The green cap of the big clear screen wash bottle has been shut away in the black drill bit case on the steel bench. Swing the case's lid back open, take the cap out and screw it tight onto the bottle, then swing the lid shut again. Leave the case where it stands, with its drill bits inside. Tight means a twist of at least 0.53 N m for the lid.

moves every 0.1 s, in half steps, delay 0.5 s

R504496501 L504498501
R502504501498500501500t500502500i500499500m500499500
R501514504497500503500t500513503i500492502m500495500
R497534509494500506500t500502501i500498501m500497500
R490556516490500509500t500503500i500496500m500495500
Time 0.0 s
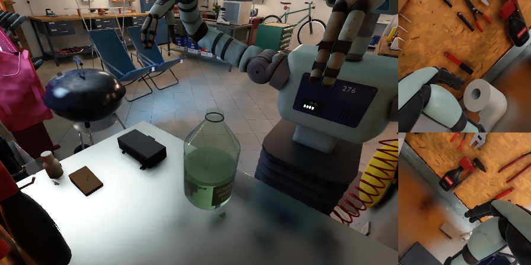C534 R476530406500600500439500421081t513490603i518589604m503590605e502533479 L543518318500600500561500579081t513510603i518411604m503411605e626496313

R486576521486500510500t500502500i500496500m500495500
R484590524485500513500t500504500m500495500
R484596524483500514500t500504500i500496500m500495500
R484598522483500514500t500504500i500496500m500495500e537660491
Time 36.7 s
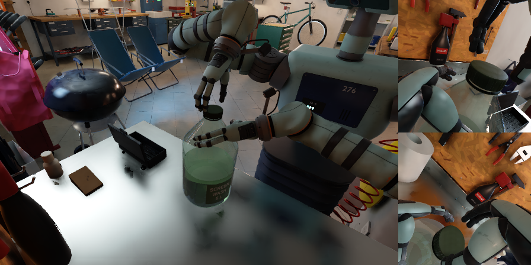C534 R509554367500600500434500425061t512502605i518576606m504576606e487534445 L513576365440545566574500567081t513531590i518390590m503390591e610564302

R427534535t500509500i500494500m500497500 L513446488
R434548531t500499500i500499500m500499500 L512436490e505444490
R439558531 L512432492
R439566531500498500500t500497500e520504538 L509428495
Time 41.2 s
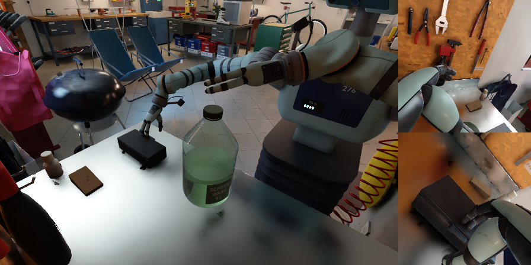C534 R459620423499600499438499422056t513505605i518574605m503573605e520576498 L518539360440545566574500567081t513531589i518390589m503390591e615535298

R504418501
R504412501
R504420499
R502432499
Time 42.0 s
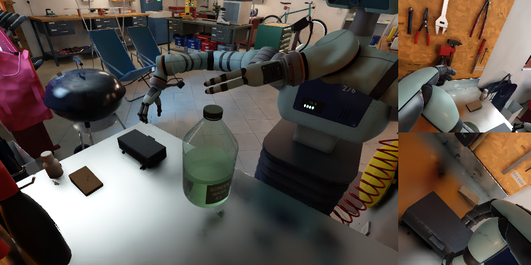C534 R459598423500600500438500422055t513505605i518573605m504573606e518563499 L518539360440545566574500567081t513531589i518390589m503390591e615535298

hold
hold
hold
hold
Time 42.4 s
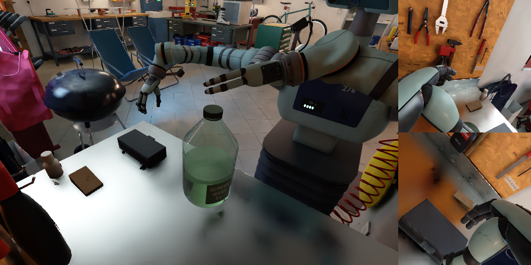C534 R459591423500600500438500422055t513505605i518573605m504573606e517560499 L517539360440545566574500567081t513531589i518390589m503390591e615535298

hold
hold
hold
hold
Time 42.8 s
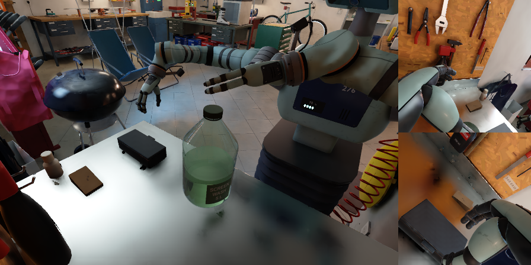C534 R459590423500600500438500422055t513505605i518573605m504573606e517560499 L518539360440545566574500567081t513531589i518390589m503390591e615535298

hold
hold
hold
hold
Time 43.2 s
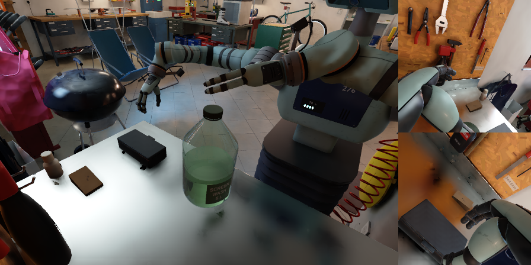C534 R459590423500600500438500422055t513505605i518573605m504573606e517560499 L518539360440545566574500567081t513531589i518390589m503390591e615535298

hold
hold
hold
hold
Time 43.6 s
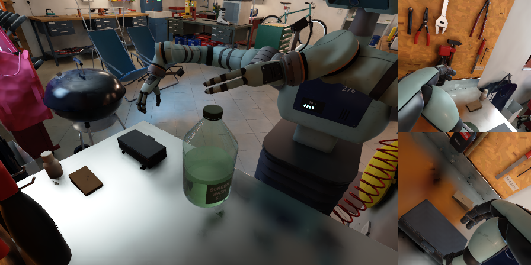C534 R459590423500600500438500422055t513505605i518573605m504573606e517560499 L518539360440545566574500567081t513531589i518390589m503390591e615535298

done
